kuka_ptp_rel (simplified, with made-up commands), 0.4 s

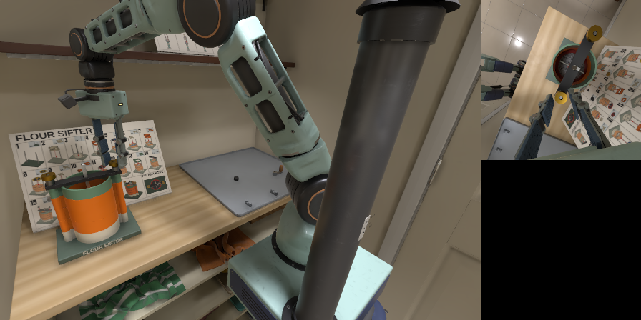R joints -54 30 -34 80 16 76 69, 489 278 233, 0 0 -100, 76 65 0, 37. Torso joints 346. Base. Camera -167 374 499, 70 -59 -40, -63 -78 6

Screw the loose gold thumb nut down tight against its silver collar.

PTP_REL {A1 6.51, A2 -1.78, A3 10.28, A4 0.05, A5 -5.51, A6 -0.99, A7 -42.85}
